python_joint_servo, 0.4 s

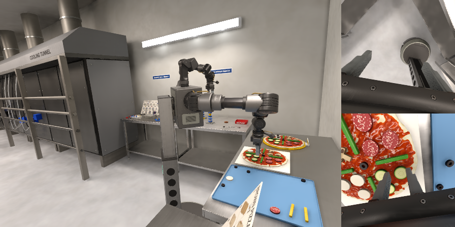R joints 90 36 -111 109 -70 -7 21, 474 -256 83, 1 0 -100, -64 -77 0, 33. L joints -10 136 21 124 -65 39 147, 378 414 411, 0 0 -100, 0 -100 0, 110. Torso joints 841. Base. Camera -178 -1303 624, 8 98 -20, 99 -10 -8
right.servo_j([1.564, 0.625, -1.942, 1.897, -1.215, -0.129, 0.373])
right.gripper.move(0.033)
left.servo_j([-0.183, 2.374, 0.370, 2.165, -1.129, 0.682, 2.557])
left.gripper.move(0.110)
torso.move(0.841)
base.move(0.000, 0.000, 0.000)

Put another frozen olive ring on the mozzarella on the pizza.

right.servo_j([1.524, 0.847, -1.975, 2.148, -1.214, -0.262, 0.383])
left.servo_j([-0.188, 2.371, 0.370, 2.171, -1.125, 0.673, 2.562])
torso.move(0.845)
